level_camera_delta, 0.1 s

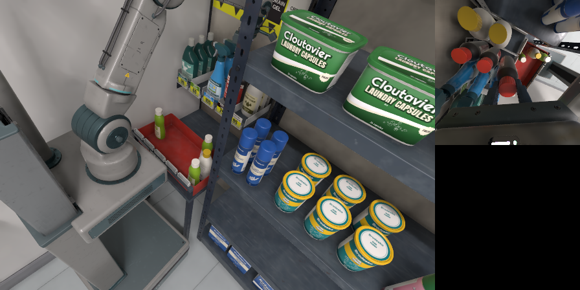R 145 456 839, -10 99 3, -25 0 -97, 35. Base. Camera 1000, 11 75 66, 99 -14 0

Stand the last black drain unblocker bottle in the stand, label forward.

R501510500500500500466 B500500500
